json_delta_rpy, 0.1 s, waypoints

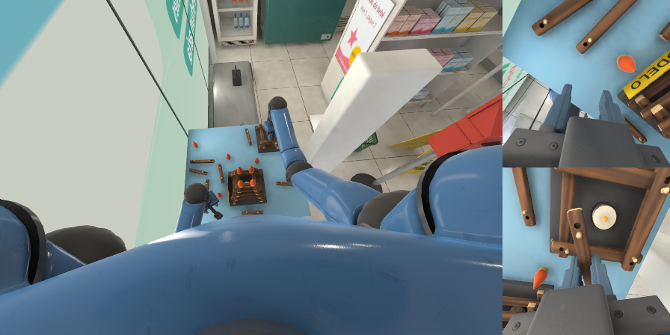R 604 -175 101, -1 0 -100, 33 -94 0, 17. L 265 161 84, 0 0 -100, 50 -86 0, 42. Base. Camera 90 -7 860, 41 -5 -91, -11 -99 0

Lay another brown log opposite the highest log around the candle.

{"right": {"position": {"x": 48.6, "y": 9.9, "z": -4.6}, "rotation": {"roll": -0.1, "pitch": -0.5, "yaw": -16.5}, "grip": 0.00}, "left": {"position": {"x": 0.2, "y": -0.4, "z": -0.6}}}
